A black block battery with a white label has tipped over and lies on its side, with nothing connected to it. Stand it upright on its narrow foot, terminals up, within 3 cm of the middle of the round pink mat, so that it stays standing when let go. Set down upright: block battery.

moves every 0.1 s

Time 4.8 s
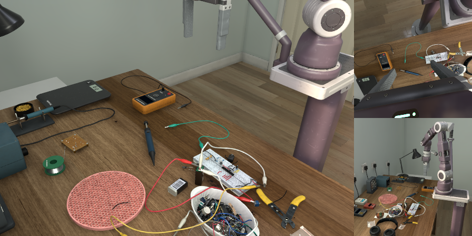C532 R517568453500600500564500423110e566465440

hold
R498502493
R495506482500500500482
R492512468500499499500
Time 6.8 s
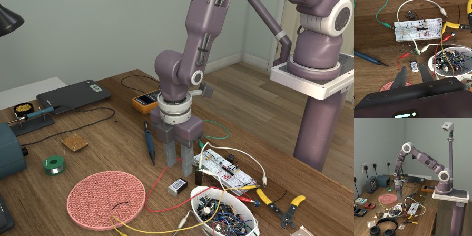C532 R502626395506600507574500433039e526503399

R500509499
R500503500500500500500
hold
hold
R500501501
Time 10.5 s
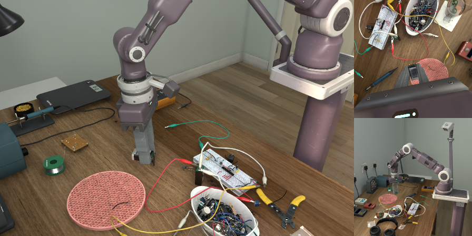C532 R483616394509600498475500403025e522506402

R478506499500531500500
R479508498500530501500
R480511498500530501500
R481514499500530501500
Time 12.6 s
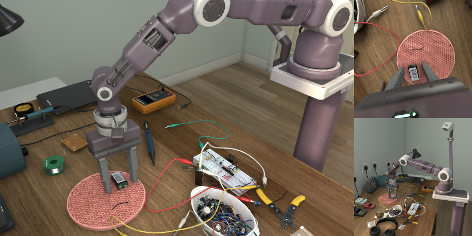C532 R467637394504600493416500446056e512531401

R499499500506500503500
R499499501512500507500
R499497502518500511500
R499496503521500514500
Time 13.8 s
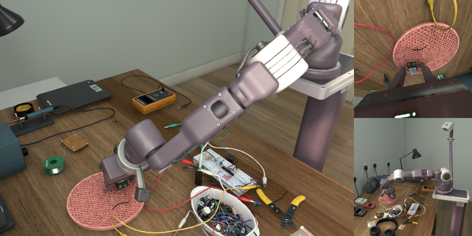C532 R466635396469582548416500446037e539549369

R500501500500500500463
hold
hold
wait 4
R500490499497501498500
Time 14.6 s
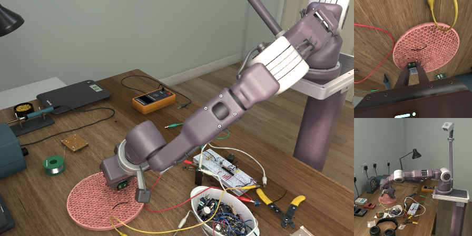C532 R466635396469582548416500446025e539549369

R499480498493503496500
R498477498486506492500
R498481497480508488500
R497485495476509487500
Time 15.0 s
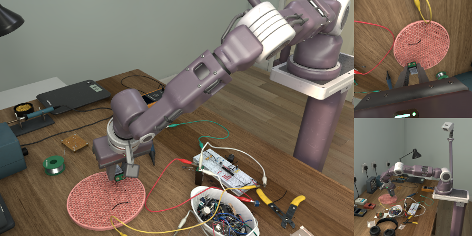C532 R465627395481592535412500452025e531535376

R496488494475509487500
R496491494475509488500
R495493494474509489500
R496495493473509490500
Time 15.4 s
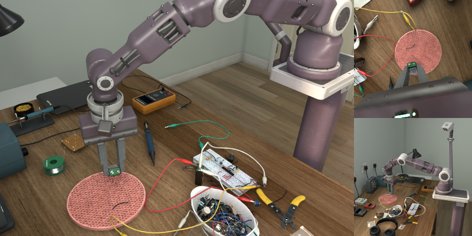C532 R464623392499600502407500464025e518526394

R495496493473509491500
R496499493473509492500
R496500494473509492500
R496502494472509493500
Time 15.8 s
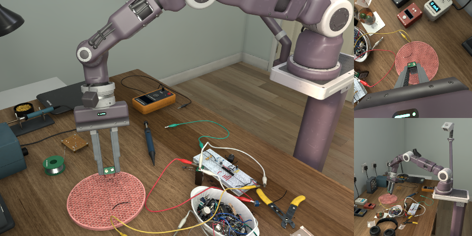C532 R462622389509593465403500476025e508527414

R496503494472509494500
R497505494472510495500
R497506495472510496500
R497508496475508497500
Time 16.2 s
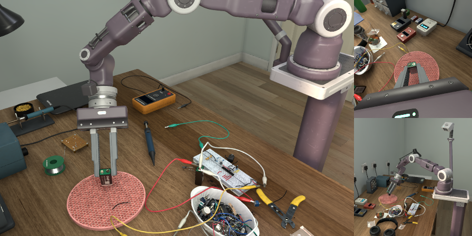C532 R460624387508572431401500489025e502536433

R498510497480506498500
R499512497488504499500
R499513498
R500509499499501500500
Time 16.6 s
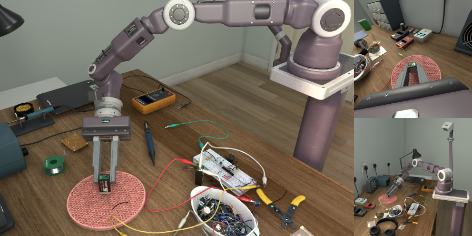C532 R459628386504557418400500495025e501548441

hold
hold
R500500500
hold
R500501500
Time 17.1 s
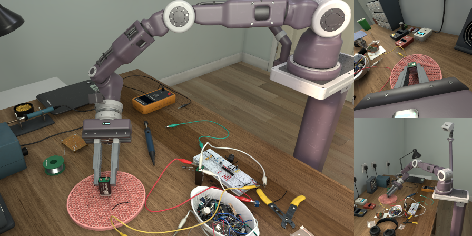C532 R459629386504557418400500495025e501548441

R500504500
R500505500
R500506500
R500505500
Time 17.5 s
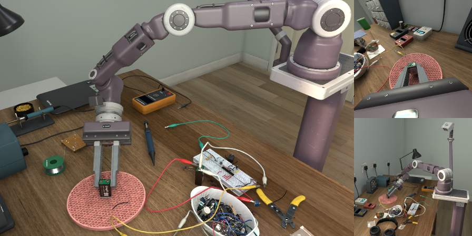C532 R459631386504557418400500495025e501550441

hold
R500500500
hold
hold
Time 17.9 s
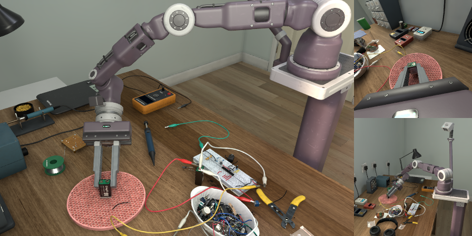C532 R459631386504557418400500495025e501550441

hold
hold
hold
R500500500500500500531
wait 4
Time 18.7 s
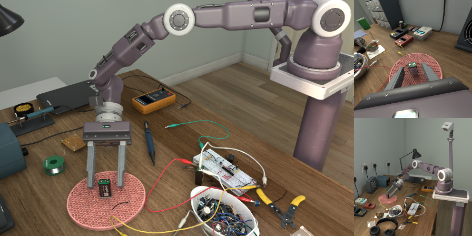C532 R459631386504557418400500495056e501550441

hold
R500496502
R500488508
R499477514
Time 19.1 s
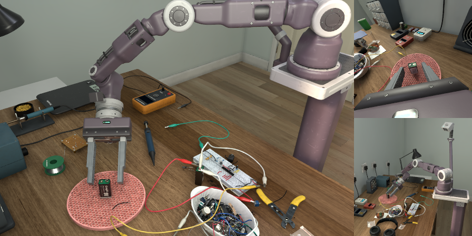C532 R459628388504557418400500495056e501548442

R499466518
R499459519
R499457516
R500462513
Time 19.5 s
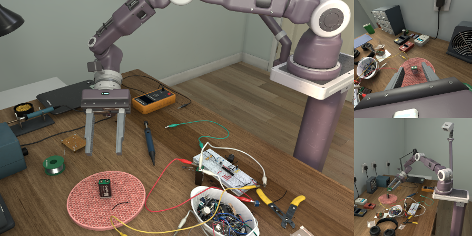C532 R459611395503558418400500496056e502534446

R500469509
R500479506
hold
hold
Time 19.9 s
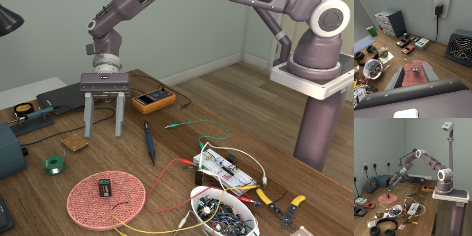C532 R459604397504558418400500495056e504527448

hold
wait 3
R500499500
hold
hold
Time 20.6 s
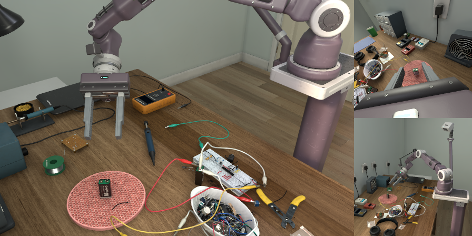C532 R459604397504557418400500495056e504527448

hold
hold
hold
hold
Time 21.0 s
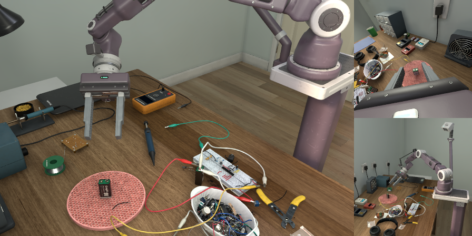C532 R459604397504557418400500495056e504527448

hold
hold
hold
hold
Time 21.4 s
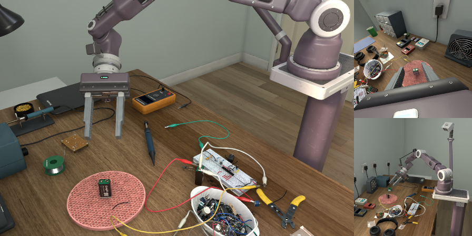C532 R459604397504557418400500495056e504527448

done
